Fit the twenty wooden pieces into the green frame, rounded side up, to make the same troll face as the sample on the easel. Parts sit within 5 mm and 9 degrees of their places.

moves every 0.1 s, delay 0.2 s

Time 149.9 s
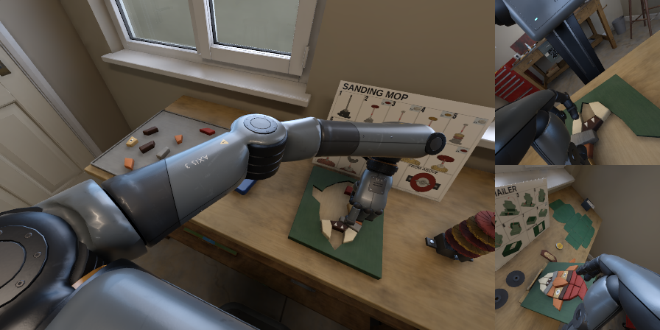C548 R676540277475597497585520451096t517487622i529606623m506607625r482607621e616509221 L569621322499600501532500595027t517484608i527424609m506456571r487458562e499555318 E522548

L465497547500480500500r500501502
L463498546500480499500m500500501e461497520
L461499545500481500500e463496516
L459499543500481500500e461499513
L457500541500482500500
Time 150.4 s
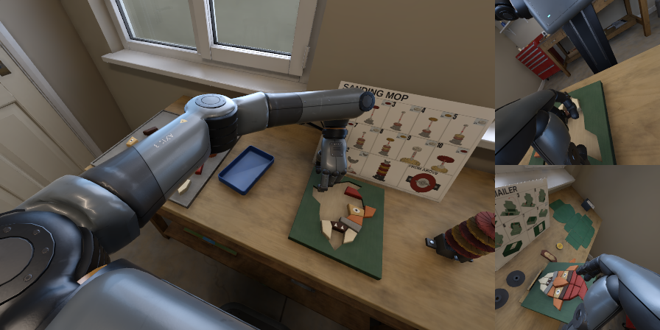C548 R676540277475597497585520451096t517487622i529606623m506607625r482607621e616510220 L551620347499600501495499600027t517483608i527424609m506456575r487460567e477554330 E522548

L455499540500482500500
L453499537500482500500
L451499535500483500500
L450500534500483500500e465495501
L449500532500483500500
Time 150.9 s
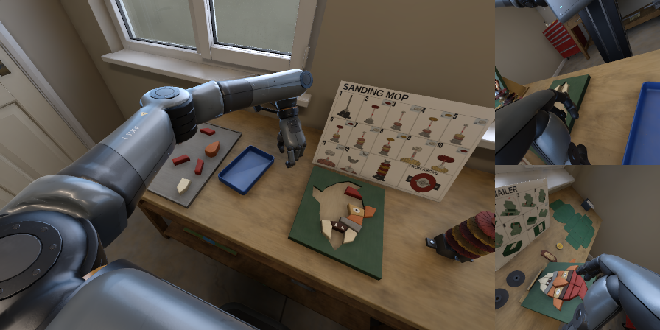C548 R676540277475597497585520451096t517487622i529606623m506607625r482607621e616509220 L526619368499600500461499592027t517483608i527424609m506456575r487460567e456554334 E522548

L449499529501484500500
L453500524501486500500
L461499520500488500500
L475500513500492500500
R501500500 L488500507500496500500
